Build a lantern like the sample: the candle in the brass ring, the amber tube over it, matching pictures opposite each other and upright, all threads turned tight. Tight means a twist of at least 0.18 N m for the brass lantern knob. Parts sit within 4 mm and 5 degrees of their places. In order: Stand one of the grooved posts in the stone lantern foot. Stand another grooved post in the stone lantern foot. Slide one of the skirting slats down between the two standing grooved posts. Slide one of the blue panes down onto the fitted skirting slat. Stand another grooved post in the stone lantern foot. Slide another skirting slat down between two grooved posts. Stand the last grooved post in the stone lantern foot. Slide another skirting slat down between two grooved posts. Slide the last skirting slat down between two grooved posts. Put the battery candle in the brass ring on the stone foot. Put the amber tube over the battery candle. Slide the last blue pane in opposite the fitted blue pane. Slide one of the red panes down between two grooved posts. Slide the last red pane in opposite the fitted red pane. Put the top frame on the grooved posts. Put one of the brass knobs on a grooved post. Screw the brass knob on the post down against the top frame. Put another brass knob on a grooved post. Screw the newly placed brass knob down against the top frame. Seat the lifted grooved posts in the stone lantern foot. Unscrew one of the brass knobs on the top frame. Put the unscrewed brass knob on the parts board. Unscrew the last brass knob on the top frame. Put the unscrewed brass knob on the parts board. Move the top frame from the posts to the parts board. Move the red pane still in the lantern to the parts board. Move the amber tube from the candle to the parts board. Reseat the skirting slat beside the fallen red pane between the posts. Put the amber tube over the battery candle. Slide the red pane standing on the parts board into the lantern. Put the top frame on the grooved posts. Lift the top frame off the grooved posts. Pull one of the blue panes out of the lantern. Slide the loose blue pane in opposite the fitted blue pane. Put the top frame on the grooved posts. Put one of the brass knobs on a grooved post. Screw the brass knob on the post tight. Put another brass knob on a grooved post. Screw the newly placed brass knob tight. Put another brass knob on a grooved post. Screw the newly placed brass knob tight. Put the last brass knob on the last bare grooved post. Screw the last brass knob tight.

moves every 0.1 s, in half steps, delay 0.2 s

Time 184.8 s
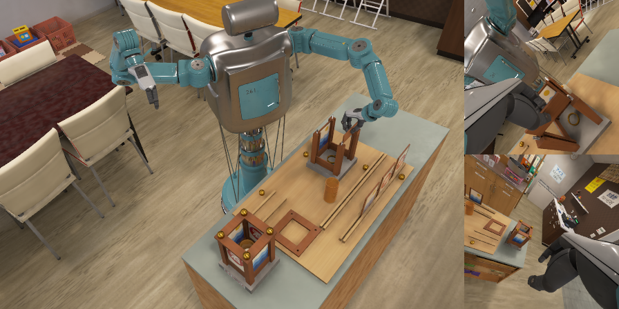C547 R413688495500600500541499409021t515522624i515571626m507543574e372693554 L599760514491600501561506421000t515462624i521446625m504448625e611699560

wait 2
L500498500
L501496498497498501500
L501498498
L500502500
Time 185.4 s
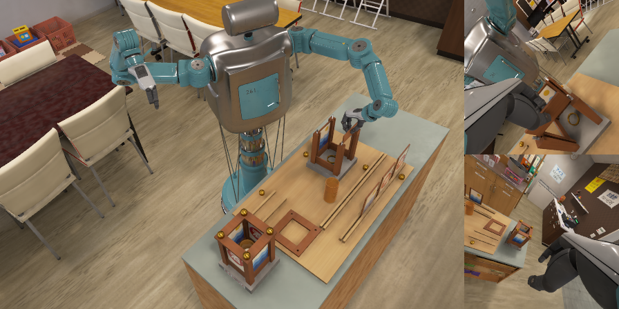C547 R413688495500600500541499409021t515522624i515571626m507543574e372693554 L599760514491600500562506421000t515462624i521446625m504448625e611699560

L500504500
L500502500
hold
hold
